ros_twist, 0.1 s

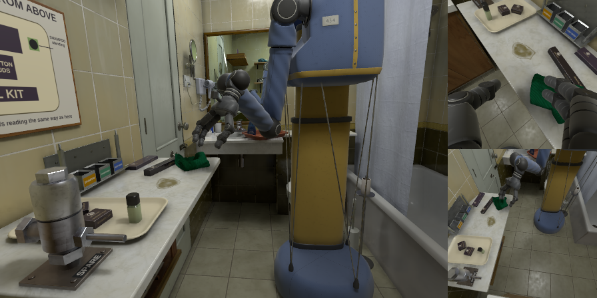R 537 -550 105, 47 -41 -78, -65 -76 1, 84, tips 0 -54 177, 15 52 178, -15 52 178. Base. Camera 1367 -398 254, -97 -12 -21, -11 99 -4

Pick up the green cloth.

twist: {linear: {x: -0.144, y: -0.148, z: -0.032}, angular: {x: -0.04, y: 0.10, z: -0.70}}
gripper: {position: 0.084}
thumb: {thumb_x: 0.000, thumb_y: 0.000, thumb_z: 0.000}
index: {index_x: 0.000, index_y: 0.000, index_z: 0.000}
middle: {middle_x: 0.000, middle_y: 0.000, middle_z: 0.000}
cmd_vel: {linear: {x: 0.000, y: 0.000}, angular: {z: 0.00}}
